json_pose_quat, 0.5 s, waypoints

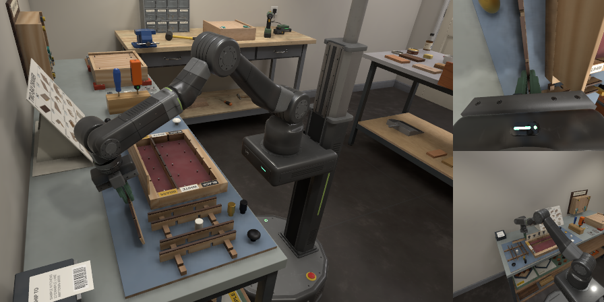R 682 135 47, -27 0 -96, -96 2 27, 5. Base. Camera 781 896 660, -40 -75 -52, -90 44 6
{"arm": {"position": [0.682, 0.135, 0.047], "rotation": [0.097, 0.692, -0.709, -0.098], "gripper": 0.005}, "base": [0.000, 0.000, 0.000]}

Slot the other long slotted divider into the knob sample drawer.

{"arm": {"position": [0.696, 0.125, 0.149], "rotation": [0.058, 0.696, -0.713, -0.059], "gripper": 0.000}}
